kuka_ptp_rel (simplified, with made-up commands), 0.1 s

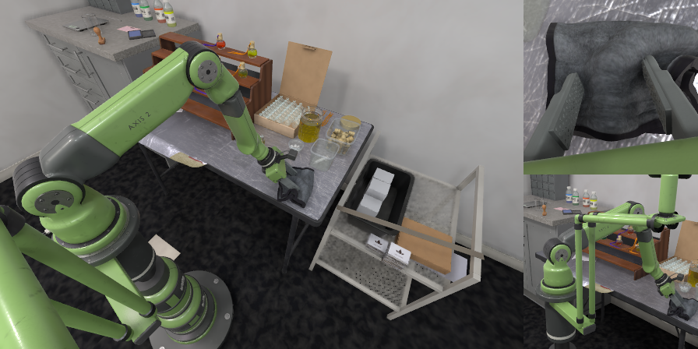R joints 8 65 98 67 -34 165, 518 -174 18, 44 -48 -76, -73 -68 1, 62. Camera 58 -428 634, 49 44 -75, 67 -75 0

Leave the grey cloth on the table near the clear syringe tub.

PTP_REL {A1 -0.28, A2 -2.57, A3 1.66, A4 1.65, A5 0.45, A6 -1.83}
GRIP(82.8)
